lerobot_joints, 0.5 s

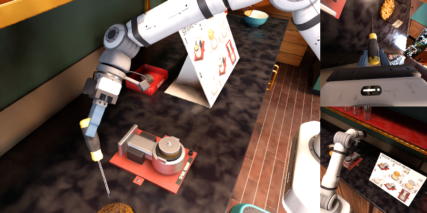R joints -18 40 82 57 60 -57, 640 359 1089, -5 75 -66, -68 46 57, 33. Torso joints 547. Base. Camera 319 640 1506, 34 -68 -65, -88 -47 2
{"j1.pos": -18.0, "j2.pos": 40.0, "j3.pos": 81.6, "j4.pos": 57.4, "j5.pos": 59.7, "j6.pos": -57.4, "grip.pos": 30, "t1.pos": 547.4, "forward.pos": 0.0, "left.pos": 0.0, "turn_left.pos": 0.0}

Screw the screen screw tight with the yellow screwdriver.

{"j1.pos": -24.1, "j2.pos": 23.4, "j3.pos": 107.3, "j4.pos": 63.7, "j5.pos": 52.1, "j6.pos": -106.7, "grip.pos": 0, "t1.pos": 547.4, "forward.pos": -0.2, "left.pos": 0.0, "turn_left.pos": 0.0}
